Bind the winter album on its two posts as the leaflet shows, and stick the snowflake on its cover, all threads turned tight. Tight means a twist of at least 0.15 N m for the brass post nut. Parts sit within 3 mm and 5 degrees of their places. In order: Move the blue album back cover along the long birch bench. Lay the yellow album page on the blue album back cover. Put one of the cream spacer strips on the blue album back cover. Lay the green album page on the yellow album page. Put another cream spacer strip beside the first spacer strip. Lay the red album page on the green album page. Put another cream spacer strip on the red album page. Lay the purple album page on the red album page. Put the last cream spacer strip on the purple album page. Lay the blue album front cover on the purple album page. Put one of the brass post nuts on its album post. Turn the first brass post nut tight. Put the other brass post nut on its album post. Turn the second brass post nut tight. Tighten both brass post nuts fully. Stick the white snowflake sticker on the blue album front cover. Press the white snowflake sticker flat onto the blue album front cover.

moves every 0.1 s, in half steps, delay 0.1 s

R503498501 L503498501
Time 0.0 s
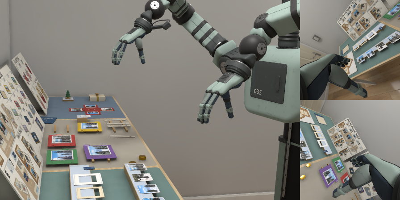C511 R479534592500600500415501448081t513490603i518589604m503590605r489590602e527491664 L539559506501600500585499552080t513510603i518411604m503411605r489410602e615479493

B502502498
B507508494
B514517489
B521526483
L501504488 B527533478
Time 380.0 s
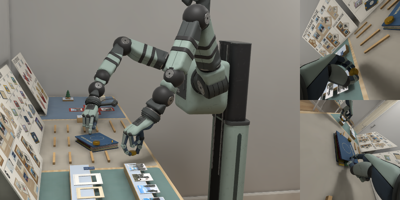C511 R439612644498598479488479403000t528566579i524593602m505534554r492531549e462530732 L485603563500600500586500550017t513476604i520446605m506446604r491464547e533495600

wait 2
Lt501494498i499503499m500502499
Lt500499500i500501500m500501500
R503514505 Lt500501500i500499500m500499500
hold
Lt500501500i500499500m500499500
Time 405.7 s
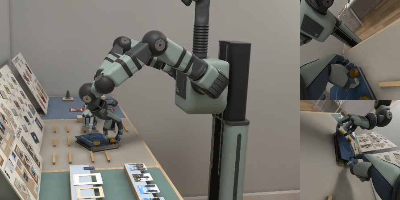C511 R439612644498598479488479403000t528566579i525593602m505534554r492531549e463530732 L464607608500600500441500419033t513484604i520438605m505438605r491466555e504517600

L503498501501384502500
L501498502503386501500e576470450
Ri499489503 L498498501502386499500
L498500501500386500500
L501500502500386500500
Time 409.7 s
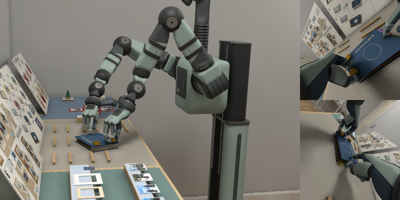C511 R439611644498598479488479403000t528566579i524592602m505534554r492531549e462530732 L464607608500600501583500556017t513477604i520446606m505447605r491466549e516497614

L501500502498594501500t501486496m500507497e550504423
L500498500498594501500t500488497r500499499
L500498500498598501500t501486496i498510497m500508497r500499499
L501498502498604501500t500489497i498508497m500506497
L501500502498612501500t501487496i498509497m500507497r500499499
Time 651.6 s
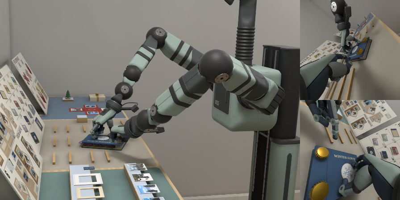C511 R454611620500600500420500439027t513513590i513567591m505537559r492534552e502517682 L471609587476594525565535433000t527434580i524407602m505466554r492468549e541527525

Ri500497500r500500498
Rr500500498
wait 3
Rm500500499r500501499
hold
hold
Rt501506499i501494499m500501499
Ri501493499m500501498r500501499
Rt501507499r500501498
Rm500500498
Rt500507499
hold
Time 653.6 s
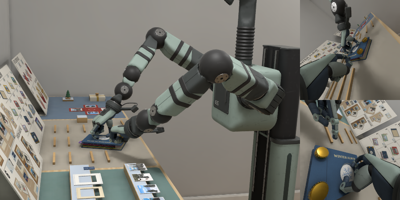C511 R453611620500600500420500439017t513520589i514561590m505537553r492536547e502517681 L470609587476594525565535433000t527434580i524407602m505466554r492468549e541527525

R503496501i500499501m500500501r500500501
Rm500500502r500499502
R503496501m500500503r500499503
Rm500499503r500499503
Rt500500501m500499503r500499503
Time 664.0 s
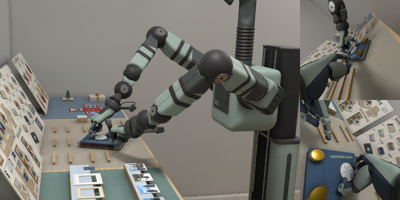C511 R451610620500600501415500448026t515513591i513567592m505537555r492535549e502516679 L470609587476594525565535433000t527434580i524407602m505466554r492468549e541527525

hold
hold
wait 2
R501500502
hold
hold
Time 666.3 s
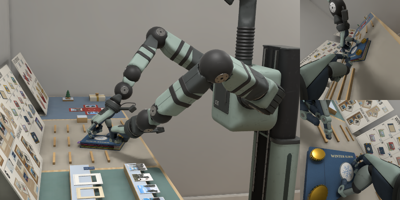C511 R451610620500600500415500448031t514510591i512571592m505537555r492535549e502516679 L470609587476594525565535433000t527434580i524407602m505466554r492468549e541527525

R501494502
R503490501
R503486501i500499499m500500502r500499502
R503482501t499499500i500498499m500500504r500499504
R503482501m500500505r500499504
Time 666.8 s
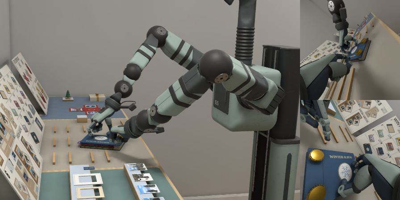C511 R451608620500600501415500448031t514510591i512571592m505537557r492534551e503515679 L470609587476594525565535433000t527434580i524407602m505466554r492468549e541527525

Rm500500504r500499504
Rt499500500i500499500m500500503
hold
hold
R502490499497500499500
R501484497
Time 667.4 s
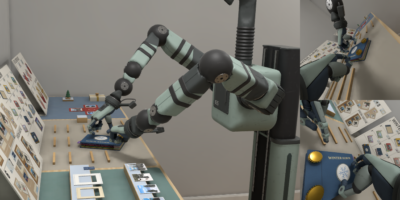C511 R452607620500600501415500448031t513510591i513569592m505537562r492533555e504514680 L470609587476594525565535433000t527434580i524407602m505466554r492468549e541527525

R499480498
R500482500
R502486499
R502494499
hold
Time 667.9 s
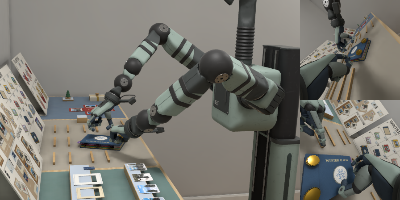C511 R451603620500600499415500448031t513510591i513569592m505537562r492533555e505512680 L470609587476594525565535433000t527434580i524407602m505466554r492468549e541527525

hold
Rt503501501i500503501m500500501
Rt523513504i500515504m500499513r500500506
Rt541531498i504534501m498524538r499506527
Rt542548485i507541492m498568537r496540545
Rt523557473i508533487m499586512r495577528
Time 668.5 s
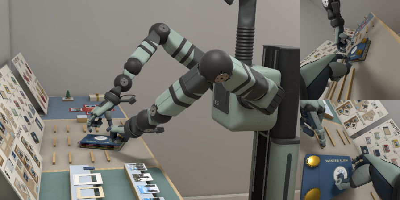C511 R451603620500600500415500448030t544527594i514594596m504545591r491534573e505512680 L470609587476594525565535433000t527434580i524407602m505466554r492468549e541527525

Rt498551471i507517489m501565489r495577502
Rt486532481i504507494
Rt488513493i501499501m500506494
Rt494497504i495481516m499484509r500496502
Rt494484510i491454525m499444513r502464514
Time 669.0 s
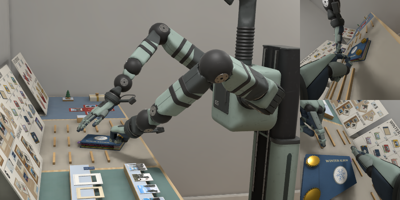C511 R451603620500600500415500448023t551585563i522618584m504623591r486616587e505512680 L470609587476594525565535433000t527434580i524407602m505466554r492468549e541527525

Rt486472511i494432519m501420486r504428498
Rt476464503i498441507m502435464r505429467
Rt476468496i500466498m502469463r505456459
Rt482478494i500489498
Rt491490496i500497499m500498494
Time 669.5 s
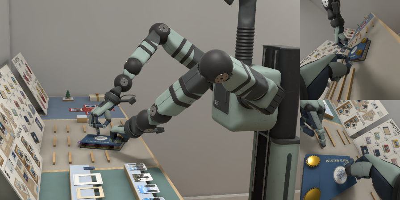C511 R451603620500600500415500448000t523542570i514544606m505537567r492534562e505512680 L470609587476594525565535433000t527434580i524407602m505466554r492468549e541527525

Rt496496499m500500496r500500495
R501502502t498498499i500496499r500500496
R501510502i500497499r500501497
R503518501
R503520501i500499500
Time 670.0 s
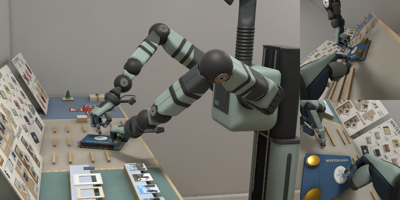C511 R451605620500600500415500448000t518538568i514540605m505537563r492534556e504513680 L470609587476594525565535433000t527434580i524407602m505466554r492468549e541527525

R503514501
R501506502
R501500502501500502500
hold
hold
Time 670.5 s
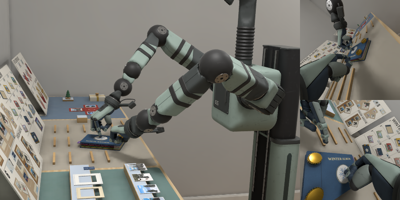C511 R451607620500600500415500448000t518538568i515540604m505537563r492534556e503514679 L470609587476594525565535433000t527434580i524407602m505466554r492468549e541527525

R503502501
R503506501i500501500
R503508501
R503510501i500501500
R504512503i499503501
Ri499504502
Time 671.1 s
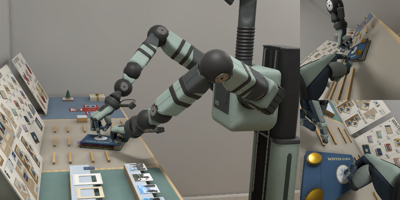C511 R451607619499600499414499448000t518538568i515539604m505537563r492534556e503515679 L471609587476594525565535433000t527434580i524407602m505466554r492468549e541527525

hold
Ri499503501
R504512503
hold
R504512503
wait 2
R505514502
hold
R505512502i499505502
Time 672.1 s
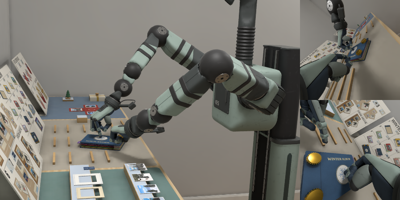C511 R451607620499600499414499448000t518537567i515537604m505537563r492534556e503515679 L471609587476594525565535433000t527434580i524407602m505466554r492468549e541527525

hold
hold
R503494501i499507502
R505488502
R503478501
R504474503i500498500
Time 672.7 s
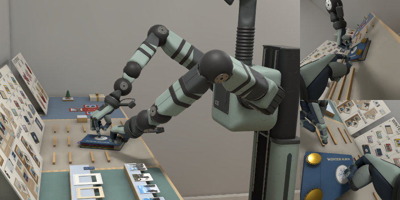C511 R451606620500600500415500448000t518537568i514544606m505537563r492534556e504513679 L470609587476594525565535433000t527434580i524407602m505466554r492468549e541527525

R504478503
R503490501i501496499
hold
hold
Rt500500502i500503501
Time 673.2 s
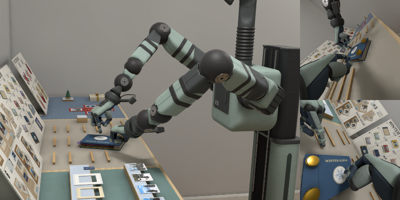C511 R451603620500600500415500448000t518537568i515540605m505537563r492534556e505512680 L470609587476594525565535433000t527434580i524407602m505466554r492468549e541527525

Rt499498515i498515503
Rt497484532i497532503
Rt496464534i498541499
Rt496456520i499536496
hold
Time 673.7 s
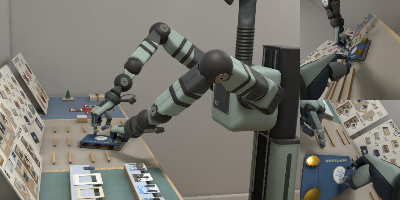C511 R451603620500600500415500448028t514515603i512574608m505537563r492534556e505512680 L470609587476594525565535433000t527434580i524407602m505466554r492468549e541527525

hold
Rt500493499
hold
Rt500502501i501499501
Rt500509499i501496501
Rt499511496i500493501
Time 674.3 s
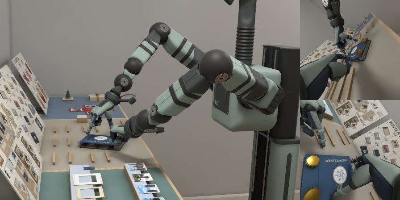C511 R451603620500600500415500448059t513491604i513588604m505537563r492534556e505512680 L470609587476594525565535433000t527434580i524407602m505466554r492468549e541527525

Rt500511492i500491497
Rt500509489i500490493
Rt500504493i500490489
Rt500504494i500496494
Ri500497494
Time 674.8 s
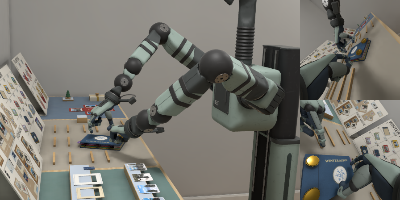C511 R451603620500600500415500448035t513507594i513572596m505537563r492534556e505512680 L470609587476594525565535433000t527434580i524407602m505466554r492468549e541527525

Rt500505499i500497500m500500499r500500499
Rt500500499i500500499
Rt500501500i500499499
R503506501t500506499i500493498m500500499r500500499
R504518500t500499500i500501500m500499500
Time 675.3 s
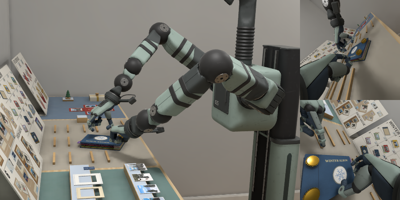C511 R451603620500600500415500448029t513511591i513568593m505537562r492534555e505512679 L470609587476594525565535433000t527434580i524407602m505466554r492468549e541527525

R504526500t500501500i500500499r499500500
R503528501t500498499m500500501r500500501
R503524501t500498499i500500498
R503520501t500498500i500501499
R503512501
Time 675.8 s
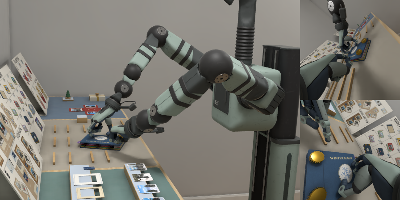C511 R452610620500600500415500448030t513510591i513569591m505537562r492534555e502516678 L470609587476594525565535433000t527434580i524407602m505466554r492468549e541527525

hold
hold
hold
hold
hold
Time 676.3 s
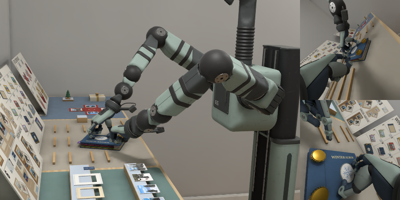C511 R452611620500600500415500448031t513509591i513569591m505537562r492534555e502516678 L470609587476594525565535433000t527434580i524407602m505466554r492468549e541527525

R501498502
R500498500
R497498499
R496498497
R496498497
hold
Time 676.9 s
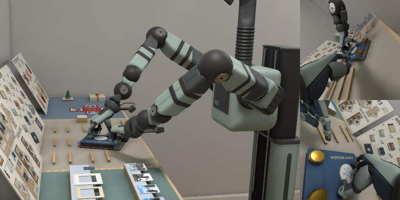C511 R451610619500600500414500448032t513509591i513569591m505537563r492534555e502516677 L470609587476594525565535433000t527434580i524407602m505466554r492468549e541527525

hold
hold
R504488503t500496503i500504504 L503486501
R506476504t500491508i500505507 L503472501
R506458504t500489511i500510511 L504456500
R505444506499502498500t500491510i500510510 L505446497500498500500
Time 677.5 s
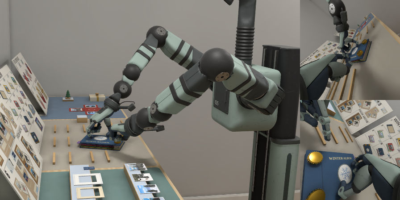C511 R451607619500600500415500448040t513503597i513574597m505537563r492534555e504513678 L471605587476594525565535433000t527434580i524407602m505466554r492468549e543524525

R508434521499508498500t501492505i500508506 L509440491497492499500
R513434540500512500500t500492501i500507501 L515442486496484497500
R516436561500516500500i500505499 L525448477496478495500
R519440577500520500500 L529454473495474494500
R520442584500524500500e544470561 L530458470494472492500
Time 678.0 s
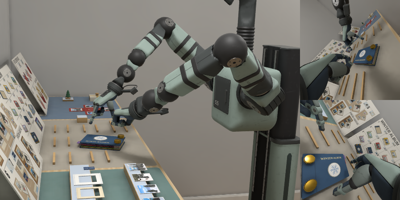C511 R453591629500600499410500457060t513490604i513588604m505537563r492534555e514503689 L474591582475595520574532441000t527434580i524407602m505466554r492468549e554513524

R520444584500524500500e545476558 L527460469494472492500
R519446577502522499500e546478549 L527460469496472491500
R517452567502520499500 L527460469496472491500
R513464551502516499500 L527462469497474493500
R510476535500510500500 L526468475497478493500
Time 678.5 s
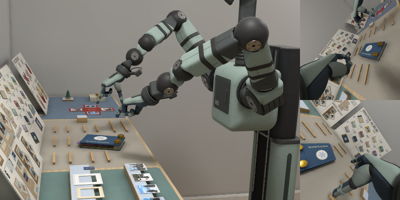C511 R458578648500600500403500475061t513490603i513589604m505537563r492534555e525498702 L481581574478597510589524461000t527434580i524407602m505466554r492468549e566503526

R506486517 L519476480497482495500
L512482488498488496500
L505490493499494498500
L504496498499498498500
hold
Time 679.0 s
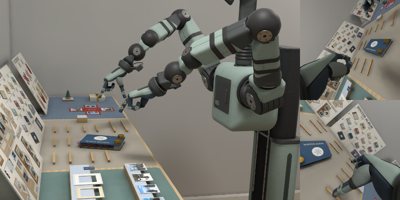C511 R459575652500600500402500478061t513490603i513589604m505537563r492534555e527497703 L484576570481598506594520471000t527434580i524407602m505466554r492468549e571499528

L503498501
hold
hold
hold
hold
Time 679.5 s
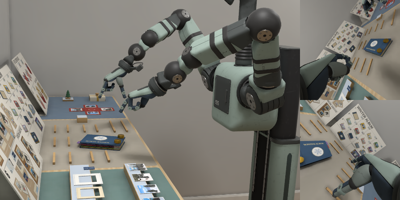C511 R459575652500600500402500478061t513490603i513589604m505537563r492534555e527497703 L485576570481598506594520471000t527434580i524407602m505466554r492468549e571499528

hold
hold
hold
hold
hold
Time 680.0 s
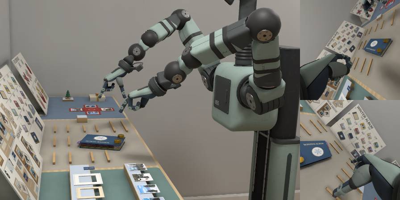C511 R459575652500600500402500478061t513490603i513589604m505537563r492534555e527497703 L485576570481598506594520471000t527434580i524407602m505466554r492468549e571499528

done
